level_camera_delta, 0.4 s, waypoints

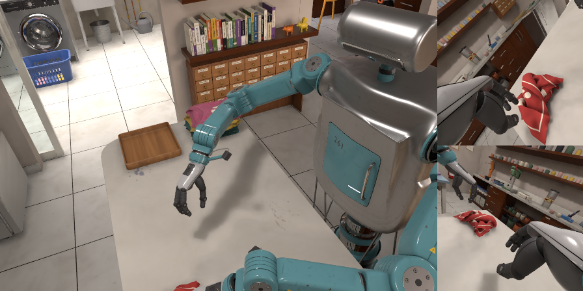R -127 777 703, 12 93 -35, -76 -14 -63, 39, tips 15 20 125, 22 74 125, 4 74 125. L -80 789 380, -8 100 -1, 100 8 1, 18, tips 11 -30 122, 26 -63 128, 3 -63 126. Base. Camera 899, -4 61 79, 100 7 0

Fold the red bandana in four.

R500500500500500500499t500500500i500500500m500500500 L501536497500495495509t503503501i496497497m501496499 B500500500
